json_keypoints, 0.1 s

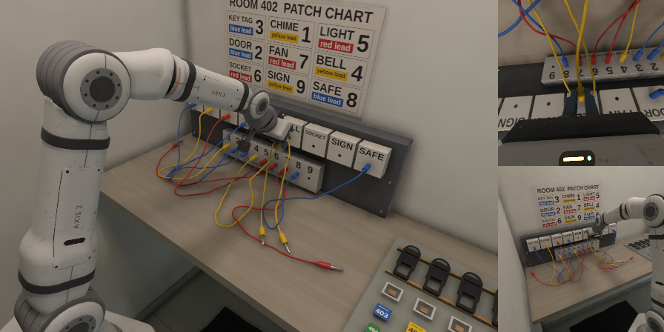R 636 -260 167, 61 -25 -75, 37 93 0, 13. Camera -184 -403 608, 81 23 -53, 29 -96 2
{"arm": {"points": [562.3, -230.3, 257.5, 629.9, -275.0, 167.5, 642.1, -244.5, 167.5]}}

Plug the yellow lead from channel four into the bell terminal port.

{"arm": {"points": [577.9, -236.0, 256.6, 649.8, -275.3, 168.4, 657.2, -256.7, 168.3]}}
